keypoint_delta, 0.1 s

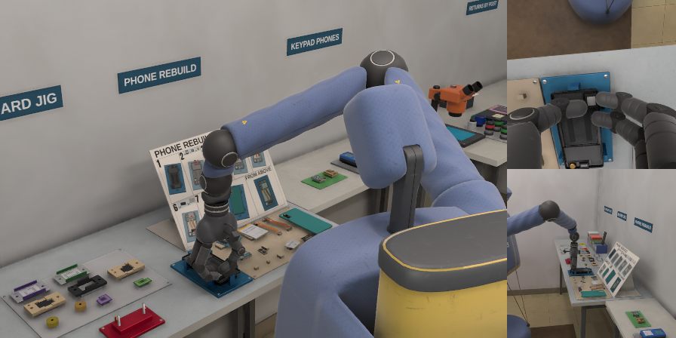R -85 901 1408, 0 100 -1, -82 -1 -57, 8, tips 0 -18 159, 15 15 161, -15 11 159. Base. Camera 935, 0 40 92, 100 -1 0

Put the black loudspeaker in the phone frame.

R501503500495500497502500502t500502499i500498499m500500500 B500500500
